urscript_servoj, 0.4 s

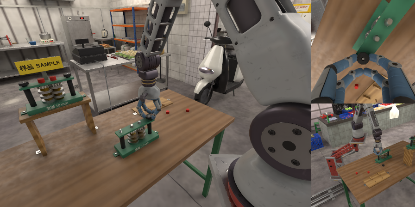R joints 51 32 117 -1 31 -38, 562 -380 122, -1 -1 -100, 98 -22 0, 24, tips 19 -19 146, 18 20 146, -18 7 142, -18 -7 142. Torso joints 460. Base. Camera 501 223 516, 5 -87 -49, -100 -5 -2
servoj([0.8918, 0.5640, 2.0416, -0.0167, 0.5356, -0.6590])
rq_move(207)
set_thumb([0.019, -0.019, 0.146])
set_index([0.018, 0.020, 0.146])
set_middle([-0.018, 0.007, 0.142])
set_ring([-0.018, -0.007, 0.142])
set_torso([0.460])
set_base([0.000, 0.000, 0.0000])

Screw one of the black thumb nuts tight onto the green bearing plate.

servoj([0.8945, 0.5460, 2.0833, -0.0244, 0.5193, 0.3021])
rq_move(238)
set_thumb([0.019, -0.008, 0.142])
set_index([0.018, 0.004, 0.140])
set_middle([-0.018, 0.006, 0.142])
set_ring([-0.018, -0.006, 0.142])
set_base([0.000, 0.000, 0.0001])
